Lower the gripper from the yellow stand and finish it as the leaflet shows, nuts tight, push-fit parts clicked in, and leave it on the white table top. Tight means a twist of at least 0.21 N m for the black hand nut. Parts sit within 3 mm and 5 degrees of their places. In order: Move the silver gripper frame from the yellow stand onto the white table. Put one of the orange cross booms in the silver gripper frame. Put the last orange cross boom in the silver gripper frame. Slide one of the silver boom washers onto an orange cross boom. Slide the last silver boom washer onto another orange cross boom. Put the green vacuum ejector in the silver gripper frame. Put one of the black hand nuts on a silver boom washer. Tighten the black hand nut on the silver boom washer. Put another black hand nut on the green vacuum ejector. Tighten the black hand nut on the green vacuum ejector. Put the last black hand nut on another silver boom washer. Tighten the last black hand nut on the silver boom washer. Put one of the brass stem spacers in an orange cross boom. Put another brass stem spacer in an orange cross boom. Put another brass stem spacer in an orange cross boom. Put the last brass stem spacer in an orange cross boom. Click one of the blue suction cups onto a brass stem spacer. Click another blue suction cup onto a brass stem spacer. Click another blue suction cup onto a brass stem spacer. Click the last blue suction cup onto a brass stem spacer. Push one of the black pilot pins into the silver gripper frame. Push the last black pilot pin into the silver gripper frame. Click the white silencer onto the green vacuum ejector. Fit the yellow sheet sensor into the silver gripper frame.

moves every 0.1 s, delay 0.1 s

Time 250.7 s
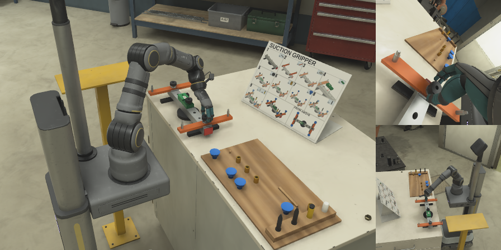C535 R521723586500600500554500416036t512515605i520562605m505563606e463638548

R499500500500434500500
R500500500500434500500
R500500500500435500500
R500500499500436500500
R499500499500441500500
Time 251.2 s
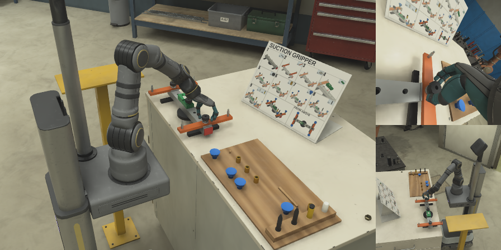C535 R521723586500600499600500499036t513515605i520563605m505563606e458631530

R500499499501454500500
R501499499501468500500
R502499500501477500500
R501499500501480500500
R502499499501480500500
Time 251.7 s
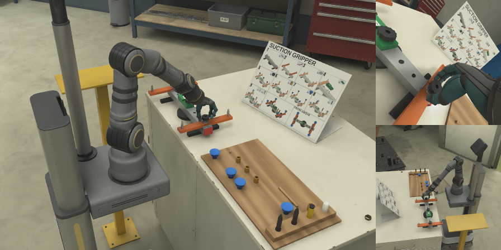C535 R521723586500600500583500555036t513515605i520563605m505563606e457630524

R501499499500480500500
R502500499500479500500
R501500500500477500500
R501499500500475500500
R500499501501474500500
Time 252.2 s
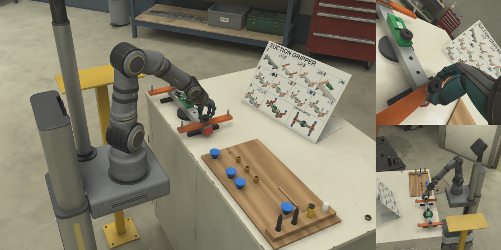C535 R521723586500600499562501578036t513515605i520563605m505563606e458630524

R500499501501474500500
R501499501501467500500
R501499500500454500500
R501499500500443500500
R501500500501437500500
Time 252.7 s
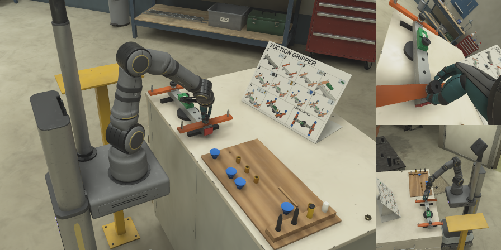C535 R521723586500600499516501599036t513515605i520563605m505563606e465632530

R500500499501435500500
R500500498500434501500
R500500498500441501500t500506500i500496501m500494500
R501501498500455501500
R500501499500471500500t500506500i500495500m500494500
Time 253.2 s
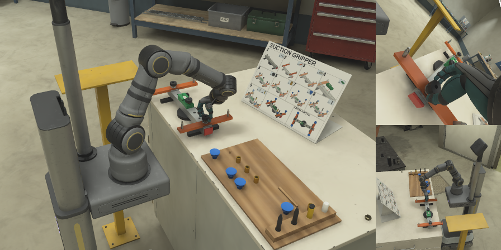C535 R521723586500600500430500571031t513517605i520561606m505560606e480640540

R500500499500485500500t500506500i500492500m500494500
Rt500503499i500496499m500498499
Rt500510497i499495498m500496497
Rt501517495i499492497m500493496
Rt501513497i499494498m500495498
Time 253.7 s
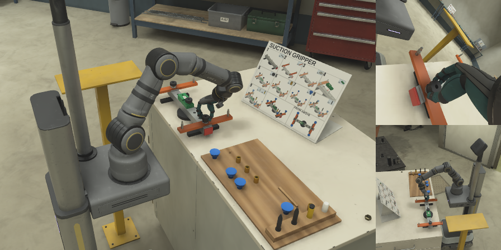C535 R521723586500600500418500557025t513520604i520558605m505558605e482642542

R500499500500513500500
R500499500500534500500
R500499500500553500500e471479481
R500499500500563500500
R501499500500567500500t501514497i499493499m500494499
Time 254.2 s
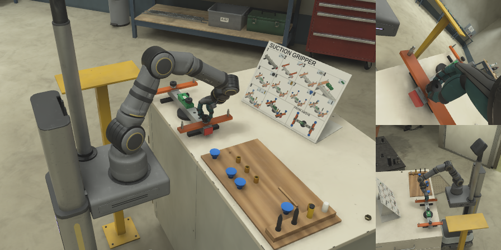C535 R521723586500600500448500585024t513520604i520557605m505557605e474636536

R501499500500568500500t501516496m500493498
R501499499501563500500t502517495i499492498
R501499499501553500500
R501500499500545500500i498492498
R501500499500539500500m500492497
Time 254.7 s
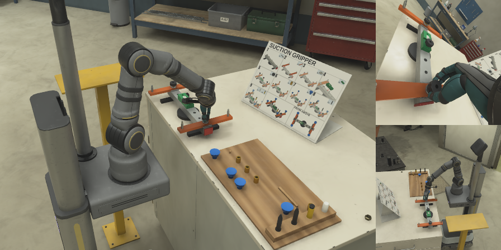C535 R521723586500600500536500593024t512521604i521557605m505557605e460630526

R501500500500532499500t502514496i498493498m500493497
R501499500500526499500t502512497m500494498
R501499500500522500500t502514497m499493498
R501499500501520500500t502511497i499493498m499494498
R501500500501520500500
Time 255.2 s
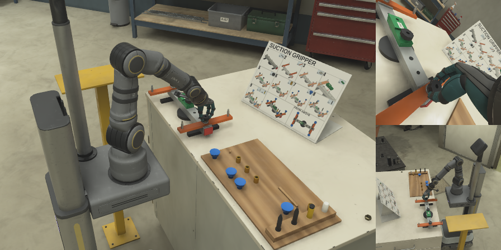C535 R521723586500600499572501569024t513521604i520557605m505558605e457630524

R501499500501520500500
R501499500500522500500i499494499
R502499499500531500500t502513497i499493499
R502499499500541500500t503515496i499492498m500493498
R502499499500551499500t503517496i499491498m500492498
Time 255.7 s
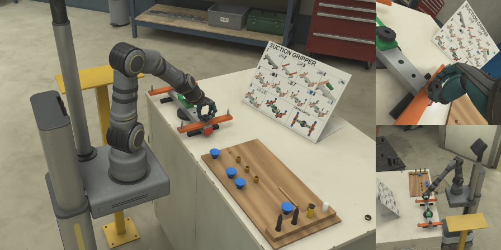C535 R521723586499600500592501540024t512521604i520557606m505557605e457630526

R502499499500559499500
R502499499500564499500t502515496i498492498m500494498
R502499499500567500500t502518495m500494497e510515548
R501499499499568500500t502518495
R501499499499568500500m500494498
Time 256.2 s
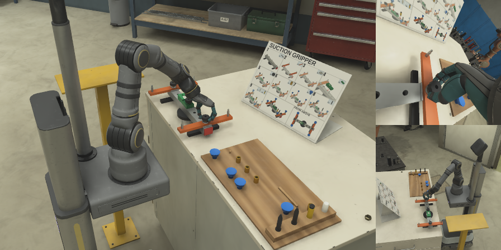C535 R521723586500600501589500453024t512519604i520556605m505556605e461635542

R501499499499568500500t503518495
R501499499500568500500
R501499498500569501500
R500499498500569501500
R500499499501568501500t502510498i500496499m500496499
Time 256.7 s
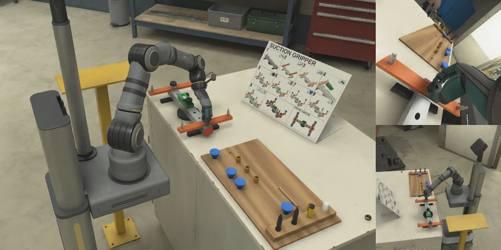C535 R521723586501600500507500400024t512520604i520556605m505557605e470647558

R500499499501568501500t500501500i500499500m500499500
R501499499501548501500t500499500i500501500m500501500
R501499499500507501500t500499500i499501500m500502500
R501500500500467501500t501498500i499502500m500502500
R500500500500444501500t501498500i500503500m500502500
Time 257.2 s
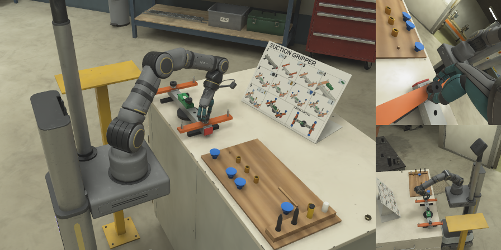C535 R521723586501600500448500414028t511518605i520558606m505559606e475651561

R500499499500437501500t501496500i500505500m500504500
R501499499500435500500t501498500
R501499500500434500500
R501499500500434500500
R500499500500434500500
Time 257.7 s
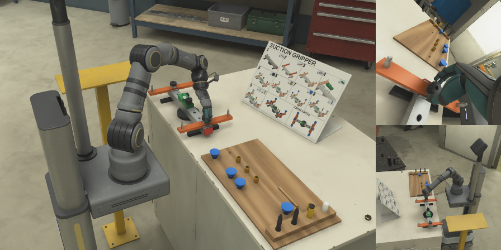C535 R521723586500600500538500407036t512515605i520563606m505563606e464640552

R500499500500434500500
R499500500500434500500
R500500500500435500500
R500500499500435500500
R500500499500435500500
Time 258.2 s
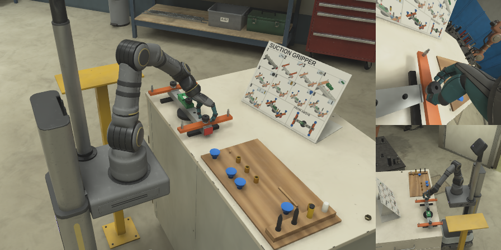C535 R521723586500600500598500481036t513515605i519563606m505563606e458631533

R499500499501442500500
R500499499501457500500
R501499500501470500500
R501499500500478500500
R502500500500480500500
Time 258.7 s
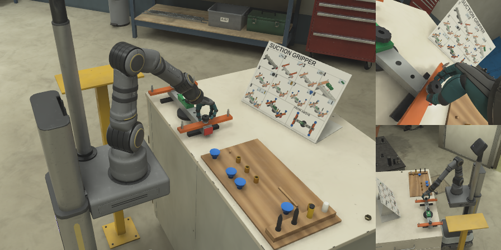C535 R521723586500600500587500550036t513515605i519563606m505563606e457630524

R501499499500481500500
R502500499500481500500
R501499499500479500500
R501500500500478500500
R501499500501477500500
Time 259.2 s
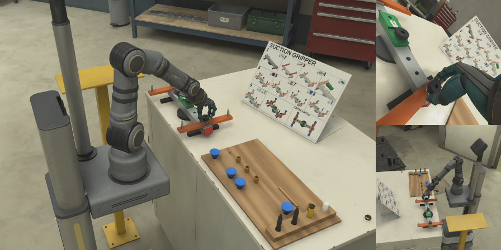C535 R521723586500600499569501572036t513515605i519563606m505563606e458630524

R501499501501476500500
R501499501501476500500
R500499501501472500500
R500499500500460500500
R501499500500447500500
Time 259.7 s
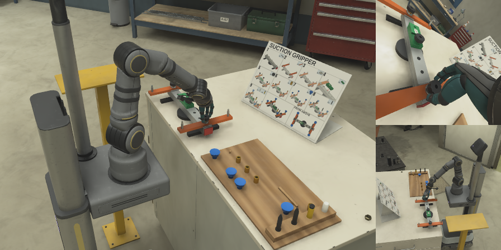C535 R521723586500600500537500593036t513515605i519563606m505563606e462631527

R501500500500438500500
R501500499501435500500
R500500499500435501500
R500500498500439501500t500505500i501495500m501495500e533524528
R500501498500451501500t500506500i501494500m501494500
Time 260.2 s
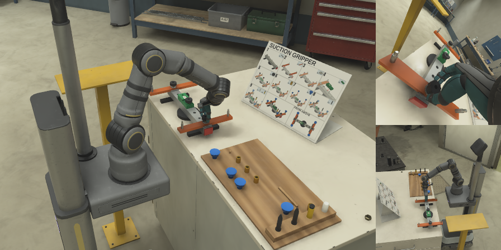C535 R521723586501600500450500586035t513515605i520563606m505563606e476638538

R500501498500466501500t500506500i500494500m500494500
R500501499500482500500t500501500i500493500m500494500
R500501499500492500500t500504499i499497499m500497499
Rt500511497i499495498m500495497
R501500499t501517496i499493498m500493497
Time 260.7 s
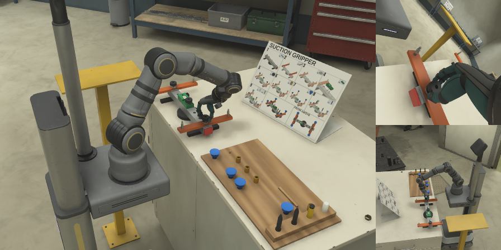C535 R520723586500600500420500560026t513518605i520557606m505557606e481642542

Rt501517496i499492498
R501499500500507500500i499491498m500492497
R501499500500527500500
R501499500500547500500
R501499500500561500500m499492497
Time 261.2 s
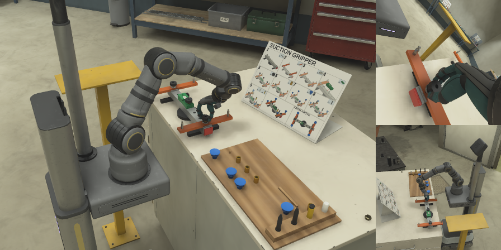C535 R521724586500600500431500573024t513520604i521557606m506557605e477639539

R501499500500566500500
R501499500500567500500
R501500499500564500500
R501499499501555500500
R501500499500545500500
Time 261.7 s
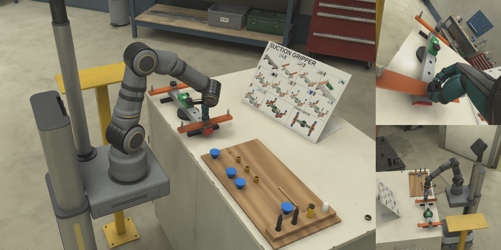C535 R521724586500600499520501598024t513520605i521556605m505557605e462631527

R501500499500538500500
R501500499500533499500
R501500499500528499500
R501499499500523500500
R501500500500520500500
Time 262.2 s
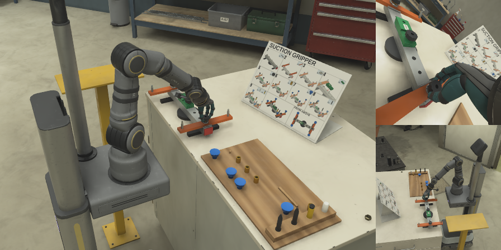C535 R521724586500600499567501574024t512520604i521557606m505557605e458630524

R501500500500520500500
R501500499501520500500
R502499499501520500500
R502500499500526500500
R502499499499537500500
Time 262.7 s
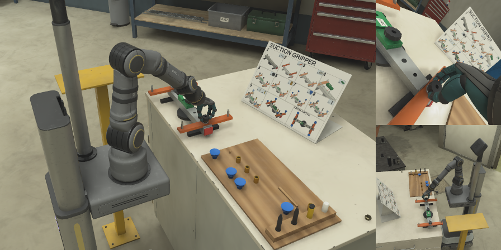C535 R521724586499600500585500552024t512520604i521557606m505558605e457630524

R502499499500548499500
R502499499500557499500
R502499499500563499500e506509541
R502499499500566499500
R501499499500567499500
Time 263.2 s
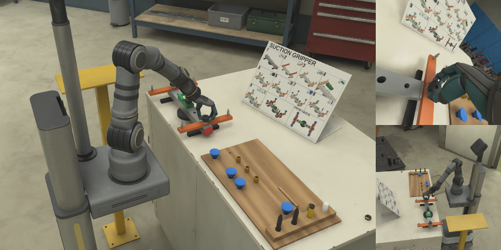C535 R521724586499600500598501478024t512519605i521556606m505557605e459633537

R501499499500568500500
R501499499500568500500
R501499499500568501500
R500499498500567501500t503518495m500493498
R500499499500567501500
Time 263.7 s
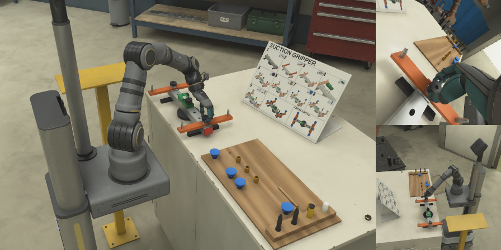C535 R521724586501600500534500406024t512519605i520556605m505557605e466643556

R500499499500567501500t502513497i499494499m500495499
R501499499500568501500t500504499i499498499m500498499
R501499499501560501500t500499500i500500499m500500499
R501500499501523501500t500499500i500501500m500501500
R501499499501481500500t500498500i500502500m500502500
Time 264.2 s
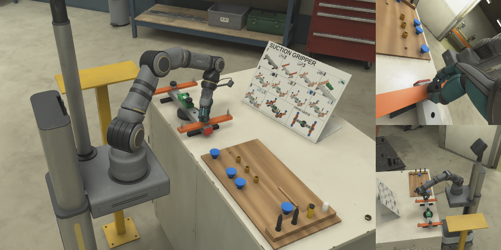C535 R521724586500600499443500418027t511518605i521557605m505558605e476653561

R500500500501450500500t500498500i500503500m500502500
R500499500500438500500t500495500i500506500m500505500
R501499500500434500500t501498500m500504500
R501499500500434500500
R501499500500433500500t501501500
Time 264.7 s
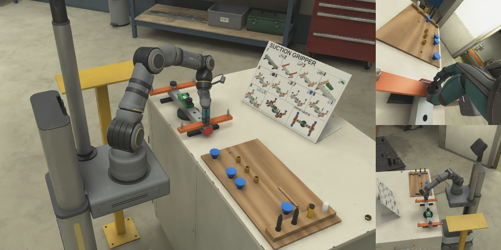C535 R521724586500600500512500401036t512514605i521563605m505563606e466644556

R501500500500433500500
R501500500500433500500i499500500
R500500500500434500500
R499499500500434500500
R499499500500434500500
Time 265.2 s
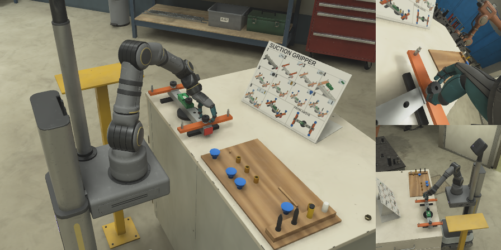C535 R521724586500600500590500456036t513515605i520564605m505564606e459633539

R500500500500435500500
R499500500500438501500
R500500499501450500500
R501499499501464500500
R502499500501475500500
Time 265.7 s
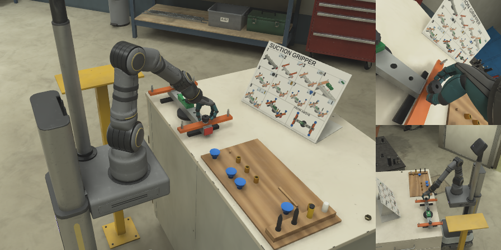C535 R521724586500600499591501542036t513515605i520563605m505564606e457630525

R502499500501480500500
R501499500501481500500
R501499499500481500500
R501500499500480500500
R501500499500478500500
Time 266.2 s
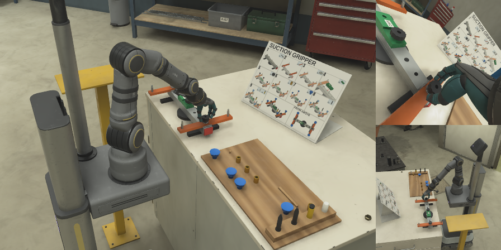C535 R521724586500600500574501568036t513515605i520563605m505564606e458630524

R501499500500476500500
R501499501501474499500
R501499501501473500500
R501499501501470500500
R501499501500459500500
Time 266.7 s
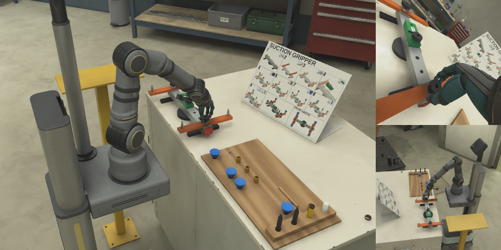C535 R521724586500600500545501590036t513515605i520563605m505564606e461630526

R500499500501447500500
R501499500501438500500
R501500499501435500500e535519532
R500500499500434500500
R500501498500437500500t500504500i500496500m500496500
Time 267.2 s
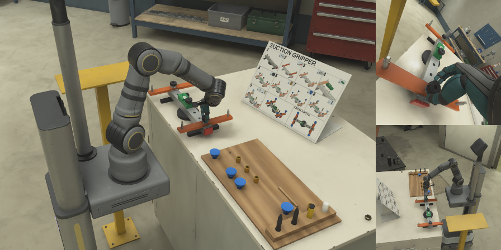C535 R521723586501600500465500594036t513515605i520563605m505564606e473636537

R500501498499449501500t500506500i500495500m500494500
R500501498500464501500i500495500
R500501499500480501500t500505500i500495500m500494500
Rt500501500i500499500m500499500
Rt500508498i500497499m500497498
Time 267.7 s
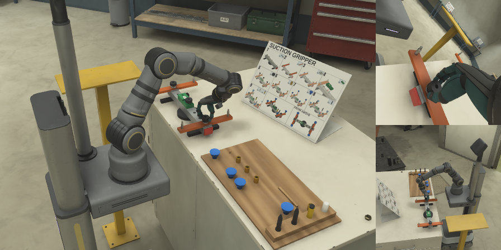C535 R521724586500600500417500556026t513519605i520558606m505558606e481642544

Rt500514496i499494498m500494497
Rt501517495i499492498m500492497
R500499499500505500500
R500499500500525500500i499492498
R500499500500546500500
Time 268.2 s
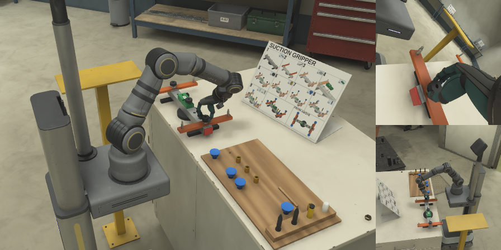C535 R521724586500600500422500563024t513521604i520558605m505558605e480642543

R500499500500561500500
R501499500500566500500
R501499500500568500500
R501499500500566500500
R501499499500558500500
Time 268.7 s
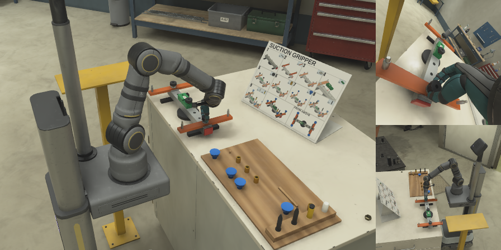C535 R521724586500600500506500600024t513520604i520557605m506557605e466632530

R501499499500550500500
R501500499500543500500
R501499499500536499500
R501499499500528499500
R501499500500522499500
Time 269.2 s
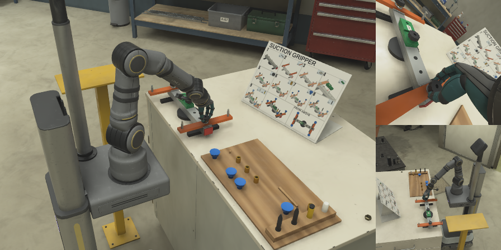C535 R521724586500600499564501577024t513521604i520558605m506558605e458630524

R501499500500519500500
R501499500500519500500
R502499500501519500500
R502499500500520500500
R502500499500527500500
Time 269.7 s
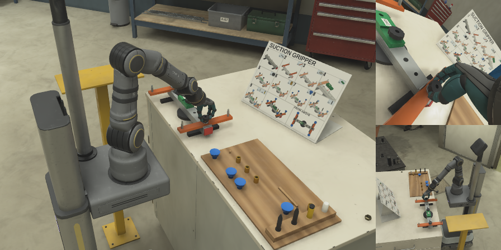C535 R521724586500600500583500556024t512521604i520558605m506558605e457630524

R502499499500536500500
R502499499500545499500
R502499499500554499500
R502499499500561499500e503510539
R502499499500566499500
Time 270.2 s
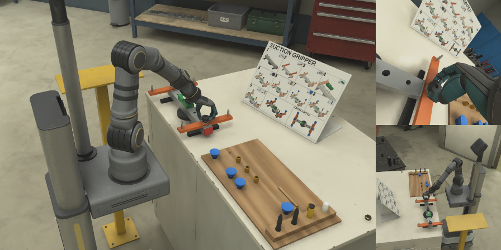C535 R521724586500600500600500492024t513520604i520557605m506557605e458631533

R502499499500568500500
R501499499500568500500
R501499499500568500500
R501499499500568500500t503518496
R501499499500568500500
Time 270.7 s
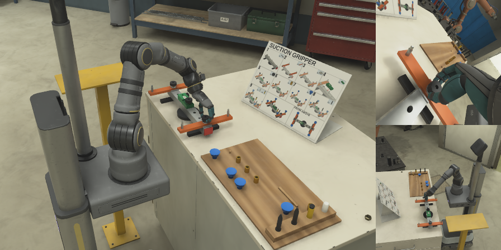C535 R521724586501600500546500411024t512520604i520556605m506557605e463641553

R501499499501568501500
R501499499501568501500t503515496i500495499m500494498
R501499499501569501500t501505499i500498500m500498500
R501499499500564501500t500499500i499500500m500501500
R501499499500529501500t500499500i499501500
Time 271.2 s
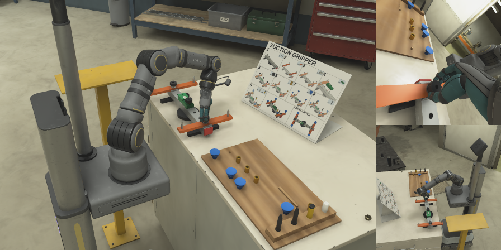C535 R521724586501600499450500414026t511519605i520557605m506558606e474653562

R501499499501486501500t500498500i500502500m500501500
R500500499501453500500t501498500i500503500m500502500
R501500499501440500500t500496500i500504500m500504500
R501500500500436500500t500496500
R501499500500435500500t500498500
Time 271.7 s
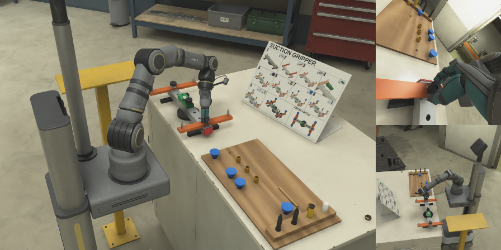C535 R521724585500600500499500400035t512515605i520562605m506562606e468647560

R501499500500435500500t501500500
R501499500500435500500i500501500
R501500500500435500500t501501500
R500500501500435500500
R499500501500435500500
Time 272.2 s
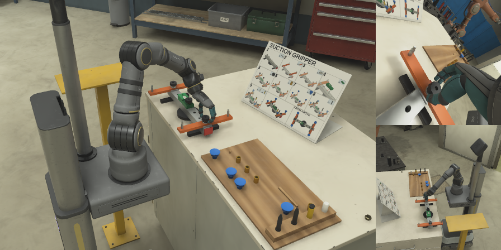C535 R521724586500600500582500442036t513515605i520563605m506563606e459636545

R499499500500435500500
R500500499500436500500
R500500499501437500500
R500500499501450500500
R500499499501464500500
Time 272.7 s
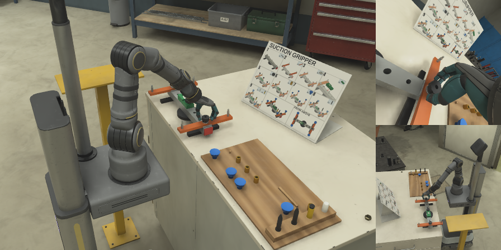C535 R521724586500600499595500531035t513515605i520563605m506563606e457630527

R501499500501475500500
R501499500500480501500
R501499500500481501500
R501500499500481500500
R501500499500481500500
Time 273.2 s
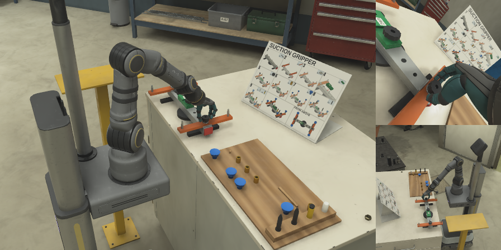C535 R521724586499600500580501561035t513515605i520563605m506563606e457630524

R502500499500481499500
R501499500500480500500
R501499500500479500500
R500499501501479500500
R500499501501479500500
